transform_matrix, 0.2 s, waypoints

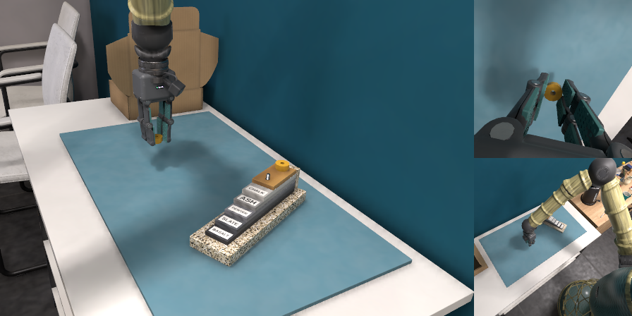R 713 -216 104, 1 0 -100, -87 50 0, 25. Base. Camera -57 -766 515, 82 37 -45, 43 -90 5
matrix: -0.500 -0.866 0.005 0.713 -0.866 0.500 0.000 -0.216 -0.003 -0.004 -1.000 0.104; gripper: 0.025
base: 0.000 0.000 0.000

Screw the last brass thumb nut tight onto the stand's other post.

matrix: -0.322 -0.947 0.003 0.705 -0.947 0.322 -0.002 -0.276 0.001 -0.003 -1.000 0.112; gripper: 0.015
